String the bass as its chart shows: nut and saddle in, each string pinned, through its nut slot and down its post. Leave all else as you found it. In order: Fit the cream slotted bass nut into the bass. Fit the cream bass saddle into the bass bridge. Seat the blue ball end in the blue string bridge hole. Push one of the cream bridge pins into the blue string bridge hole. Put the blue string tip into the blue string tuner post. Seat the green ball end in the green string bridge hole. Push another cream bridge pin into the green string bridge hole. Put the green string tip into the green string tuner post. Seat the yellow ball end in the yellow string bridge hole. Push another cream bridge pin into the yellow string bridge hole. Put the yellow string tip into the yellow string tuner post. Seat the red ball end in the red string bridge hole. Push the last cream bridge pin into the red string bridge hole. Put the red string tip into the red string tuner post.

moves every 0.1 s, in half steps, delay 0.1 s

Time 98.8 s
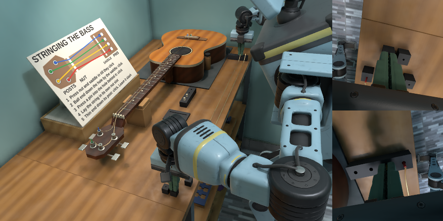C536 R591660596502600505591500459003e668602593 L494662378499600498409500541002e550600325

R498462501 L502460499
R500450500 L500448500
R500436500 L500434500
R498424501 L500422500
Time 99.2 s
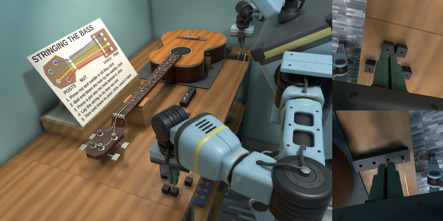C536 R591650596501600505591501459003e667602594 L494652378499600498409499541002e550599325

R495416504497500499500 L496414502501500497500
R489414505 L491410504
R474418510 L474416510
R457426517 L454426515500500500500
